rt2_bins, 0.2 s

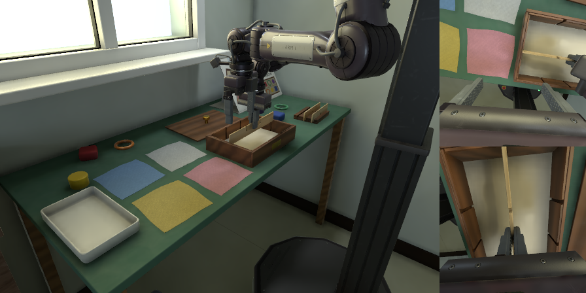R 352 -32 80, 0 0 -100, 100 -7 0, 4. L 309 129 180, 0 0 -100, 0 -100 0, 110. Base. Camera -126 826 482, 53 -72 -45, -81 -59 0

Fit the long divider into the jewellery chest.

0 128 128 127 128 128 128 255 128 128 128 128 128 128 0 128 128 128
